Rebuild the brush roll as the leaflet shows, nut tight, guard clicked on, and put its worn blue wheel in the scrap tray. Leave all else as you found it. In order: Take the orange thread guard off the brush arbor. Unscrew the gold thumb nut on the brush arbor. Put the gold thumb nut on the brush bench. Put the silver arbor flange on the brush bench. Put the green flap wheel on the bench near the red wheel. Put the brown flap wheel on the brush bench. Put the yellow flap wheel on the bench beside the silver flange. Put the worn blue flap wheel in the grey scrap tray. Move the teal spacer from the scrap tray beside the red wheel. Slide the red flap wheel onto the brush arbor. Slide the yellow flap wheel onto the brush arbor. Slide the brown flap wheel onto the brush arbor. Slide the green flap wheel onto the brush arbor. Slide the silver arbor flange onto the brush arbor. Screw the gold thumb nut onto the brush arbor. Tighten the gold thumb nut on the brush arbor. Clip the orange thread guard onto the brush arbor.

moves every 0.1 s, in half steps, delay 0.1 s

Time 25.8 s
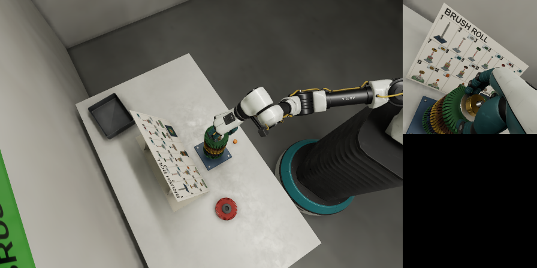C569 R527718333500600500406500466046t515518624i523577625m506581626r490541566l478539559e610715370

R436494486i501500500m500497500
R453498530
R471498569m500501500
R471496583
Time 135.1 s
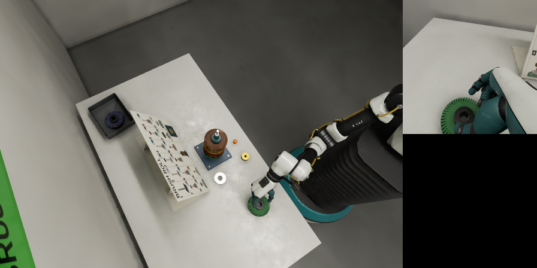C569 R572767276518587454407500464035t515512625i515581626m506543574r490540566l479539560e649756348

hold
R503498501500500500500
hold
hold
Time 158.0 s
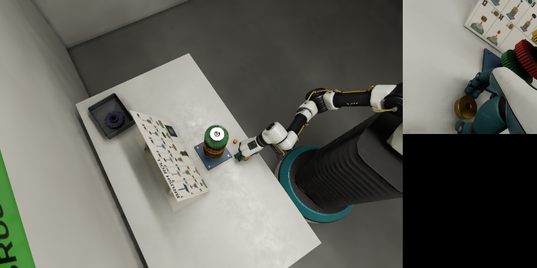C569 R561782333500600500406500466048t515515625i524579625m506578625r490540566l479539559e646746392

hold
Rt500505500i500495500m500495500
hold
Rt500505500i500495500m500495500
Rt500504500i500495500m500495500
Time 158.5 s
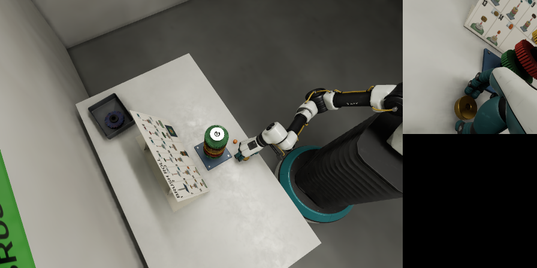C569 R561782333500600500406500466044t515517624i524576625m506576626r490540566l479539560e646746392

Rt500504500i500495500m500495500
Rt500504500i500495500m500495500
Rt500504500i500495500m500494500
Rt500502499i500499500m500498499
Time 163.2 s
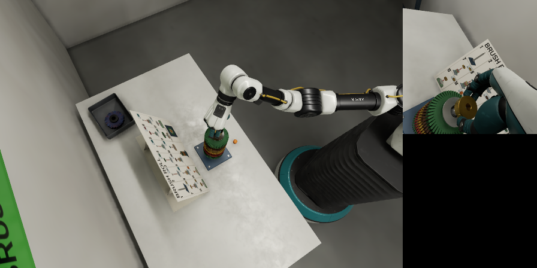C569 R521711339500600500453500412032t516522624i523570625m506570625r490542556l478542551e603692358

R506504498
hold
hold
R507508500
R507520500
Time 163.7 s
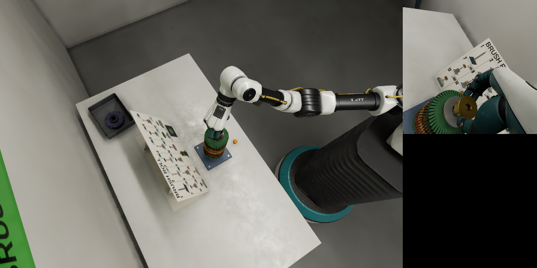C569 R521713339500600500453500412032t516522624i523570625m506570625r490542556l478542551e604693359

R506520501
R503510501500504500500
R504502500500528500500
R506498501500554500500t500517496r500501500
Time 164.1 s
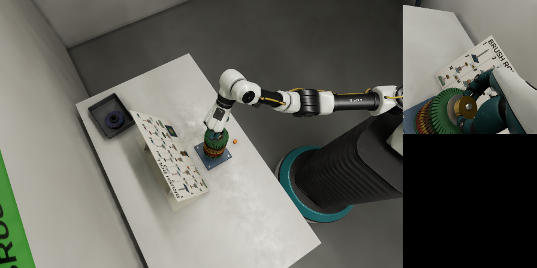C569 R521717339500600500453500412032t516522624i524570625m507570625r490542556l478542551e604697360

R506498501500572500500
R506498501500582500500
R504498500498566501500
R504498500498536501500
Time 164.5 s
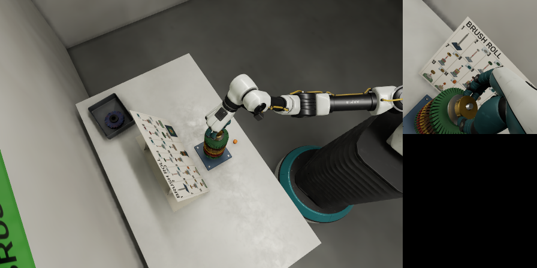C569 R521717339500600500419500441032t514523624i524570625m507571625r490543556l478542551e607709364

R506496501500510500500
hold
hold
R490496528t502511498i500495499m499493498
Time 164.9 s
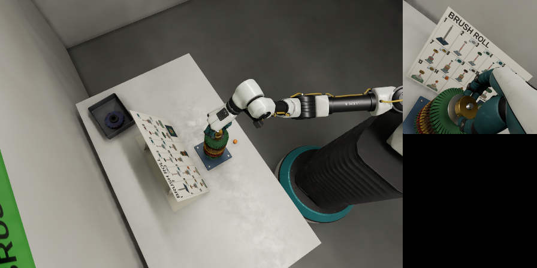C569 R521717338500600500411500454032t514523624i524570625m507571625r490543556l478542551e608711364

R472494549t501503500i500499500m500498500
R453494542t497499500i499501500m500502500
R454496506t497495500i499502500m501508501
R491496461t499493500i500505500m500507500r500499502l500499501
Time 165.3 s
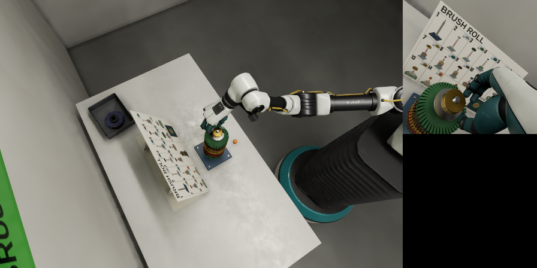C569 R516717345500600500411500455029t515525624i524569625m506569625r490543556l478542551e607706363

R532494436i500504500m500504500r500498506l501498505
R547494422t501498500i500503500r500499505l500499504
R546496420t508500501r500500504l500499503
R557496451t514508501r500500502l500500502
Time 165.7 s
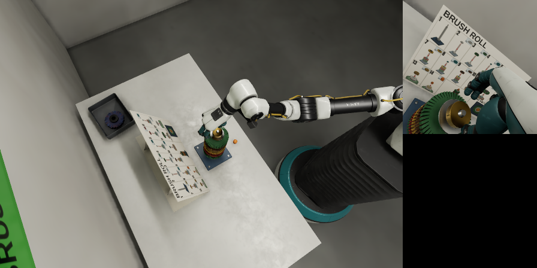C569 R517717337500600501411500455049t503511623i523575625m507575625r490541561l479540555e607708358

R573498503t510512500r500500502
R550498548t502503500r500500502l500500502
R503496567t498500500r500500502
R470494575l500500502
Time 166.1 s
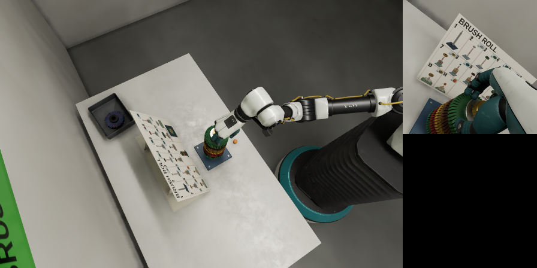C569 R528717333499600500411499454041t518519624i524576625m507576625r490541563l478540557e611716366

R464496588r500499501l501500501
R462498570m497487498r500499501
R452498529i497488500m498490498l501499501
R442494480i499491500m499498500
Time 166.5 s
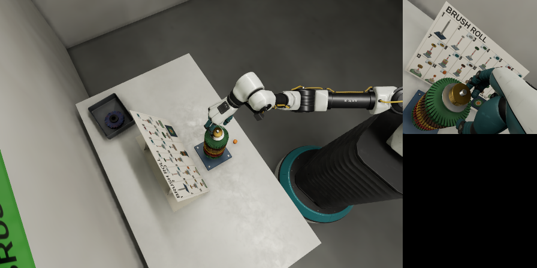C569 R521717347500600500411500454046t515518624i524582625m507576625r490540565l479540559e609710372

R463494447i500498500m500502501
R510496434i500501500
R539498427
R544496421
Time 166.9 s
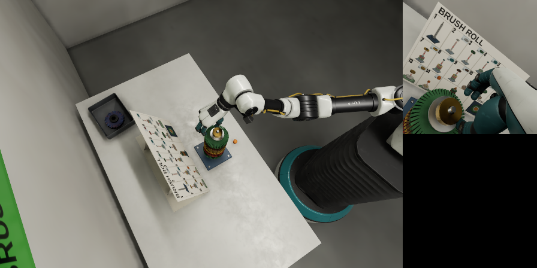C569 R514717341500600500411500454042t511518624i523574625m506575625r490540566l479539560e606704359

R549496435t512505501
R564496478t513513501
R569498529t504506500
R529496560t500501500
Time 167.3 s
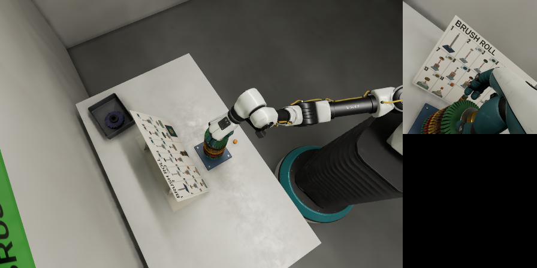C569 R524717330500600500411500454043t516517624i523575625m506576625r490540566l479539560e609713358

R484496570t498499500
R462496582t498499500
R462498584m497490498
R456498553m498487498
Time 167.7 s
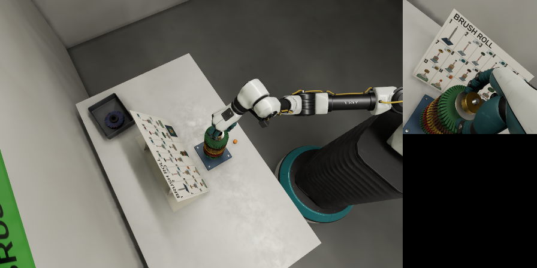C569 R524717340499600499412499453050t516518624i525582626m508586627r490540566l479539560e610713370

R446496504i498487499m499495499
R449494462i500496500m500500501
R489494438i501500500m500502500
R528496429i500502500
